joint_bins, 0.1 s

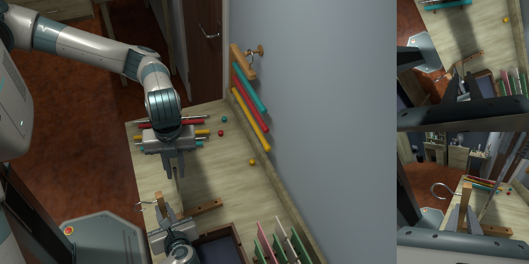R joints 2 43 -20 101 -75 74 -86, 410 -194 113, -9 89 -44, 99 10 0, 19. L joints 64 -9 -72 92 -117 111 -9, 470 -183 263, 0 0 -100, 98 -19 0, 24. Torso joints 856. Base. Camera 427 -739 1029, 14 66 -74, 96 -27 -6

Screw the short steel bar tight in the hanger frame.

128 128 128 128 128 128 128 0 128 128 128 128 128 128 128 47 128 128 128 128
